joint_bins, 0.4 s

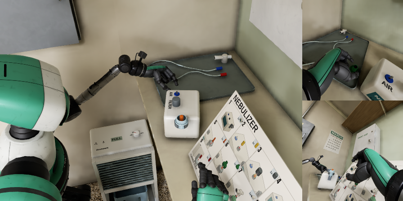R joints 32 38 -2 99 140 -61 -53, 516 -163 192, 8 96 -26, 31 22 92, 29, tips 15 17 124, 15 77 125, 6 44 74, -10 40 66, -21 39 60. L joints 13 41 24 119 47 -69 64, 559 382 79, 52 -56 -64, -73 -68 1, 22, tips 15 -21 125, 15 -73 125, 6 -43 74, -10 -40 66, -22 -39 59. Torso joints 174. Base. Camera 363 -643 867, 8 77 -64, 99 -15 -7

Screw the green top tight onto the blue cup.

128 128 128 128 128 128 128 76 128 128 128 128 128 128 128 128 128 128 128 128 128 128 128 129 123 117 117 120 141 124 59 128 128 128 128 128 128 128 128 128 128 128 128 128 128 128 128 128 128 128
